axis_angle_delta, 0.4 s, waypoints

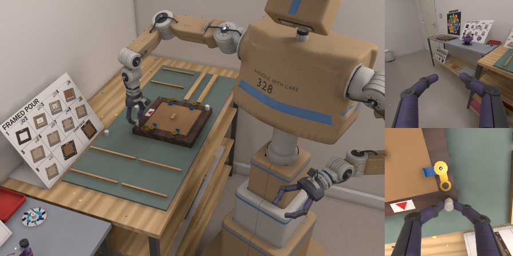R 228 -608 875, -1 0 -100, 100 8 -1, 15, tips 0 -16 145, 0 15 146. L 331 179 969, 90 -33 -27, -35 -94 0, 42, tips 0 30 146, 0 -29 147. Base. Camera 1165 511 1937, -61 -51 -61, -65 76 1

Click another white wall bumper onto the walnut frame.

right position: -0.1 0.8 -0.3; gripper: 0.0; thumb: 0.0 0.7 -0.2; index: 0.0 -1.1 -0.4
left position: 0.0 0.0 0.0; rotation: -0.97 0.25 -0.03 0.1; gripper: 4.2; thumb: 0.0 0.0 0.0; index: 0.0 -0.1 0.0
base: 0.0 0.0 0.0
